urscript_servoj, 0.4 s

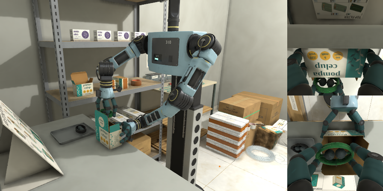R joints 53 26 -65 100 56 -100 -27, 451 -75 155, 4 0 -100, 0 100 0, 61, tips 19 -36 131, 19 41 131, -19 36 131, -19 -42 131. L joints 30 -4 -111 56 -53 -90 35, 433 -47 47, 100 0 0, 0 100 0, 112, tips 18 73 127, 19 -75 125, -19 -75 126, -19 74 126. Torso joints 793. Base. Camera 914 724 509, -64 -72 -28, -75 67 1
servoj([0.9241, 0.4516, -1.1411, 1.7422, 0.9712, -1.7392, -0.4658]) # right
rq_move(115) # right
set_thumb([0.019, -0.036, 0.131]) # right
set_index([0.019, 0.041, 0.131]) # right
set_middle([-0.019, 0.036, 0.131]) # right
set_ring([-0.019, -0.042, 0.131]) # right
servoj([0.5219, -0.0757, -1.9350, 0.9790, -0.9263, -1.5781, 0.6163]) # left
rq_move(0) # left
set_thumb([0.018, 0.073, 0.127]) # left
set_index([0.019, -0.075, 0.125]) # left
set_middle([-0.019, -0.075, 0.126]) # left
set_ring([-0.019, 0.074, 0.126]) # left
set_torso([0.793])
set_base([0.000, 0.000, 0.0000])

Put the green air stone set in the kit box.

servoj([0.8668, 0.3417, -1.2172, 1.5431, 0.8844, -1.5942, -0.5051]) # right
rq_move(151) # right
set_thumb([0.018, -0.031, 0.131]) # right
set_index([0.019, 0.028, 0.130]) # right
set_middle([-0.019, 0.027, 0.130]) # right
set_ring([-0.019, -0.028, 0.130]) # right
servoj([0.5211, -0.0753, -1.9354, 0.9769, -0.9279, -1.5776, 0.6241]) # left
set_thumb([0.018, 0.058, 0.132]) # left
set_index([0.019, -0.062, 0.131]) # left
set_middle([-0.019, -0.048, 0.135]) # left
set_ring([-0.019, 0.058, 0.132]) # left
set_base([0.000, 0.000, 0.0003])
